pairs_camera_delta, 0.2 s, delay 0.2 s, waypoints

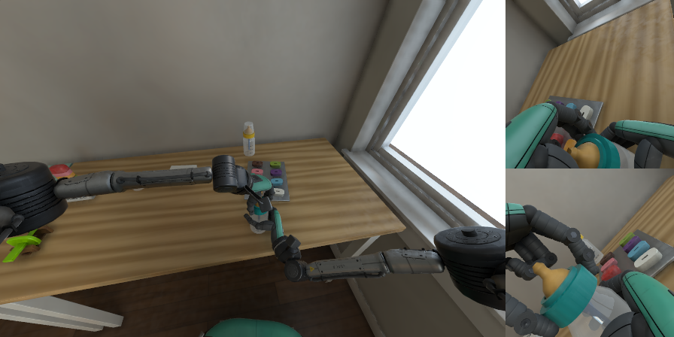R -7 145 578, -88 -25 39, 46 -61 65, 25, tips 15 23 123, 21 67 124, 4 58 125, -13 64 121, -28 79 109. L 22 114 533, -2 74 67, -71 47 -53, 51, tips 16 -11 124, 24 -77 125, 6 -77 125, -10 -40 63, -21 -40 56. Base. Head 4 38. Camera 573, 0 -74 -67

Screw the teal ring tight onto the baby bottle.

R: position x=+1 y=+0 z=+1 rotation rx=-0.2 ry=+0.0 rz=+0.2 grip=-16 thumb thumb_x=+2 thumb_y=+27 thumb_z=-7 index index_x=+0 index_y=-13 index_z=-3 middle middle_x=+0 middle_y=-7 middle_z=-3 ring ring_x=+1 ring_y=-6 ring_z=-2 little little_x=+0 little_y=+0 little_z=+0 | L: position x=-1 y=+1 z=+0 rotation rx=-0.6 ry=+30.2 rz=+27.1 grip=-14 thumb thumb_x=+2 thumb_y=-38 thumb_z=-10 index index_x=-2 index_y=+21 index_z=-5 middle middle_x=-1 middle_y=+20 middle_z=-6 ring ring_x=+0 ring_y=+0 ring_z=-4 little little_x=+0 little_y=+0 little_z=-2 | base forward=+0 left=+0 turn_left=+0.0
